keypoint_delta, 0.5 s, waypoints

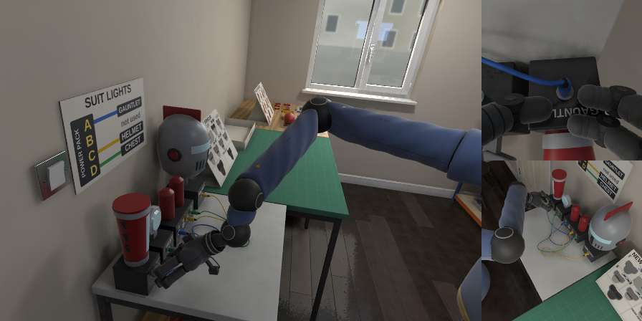R -179 643 640, -77 63 11, -24 -11 -97, 18, tips 0 -20 159, 15 24 160, -15 16 160. Base. Camera 707, 3 41 91, 100 -8 0

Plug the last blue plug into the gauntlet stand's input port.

R512481498500500495502501503t500499501i500494500m500502500 B500500500
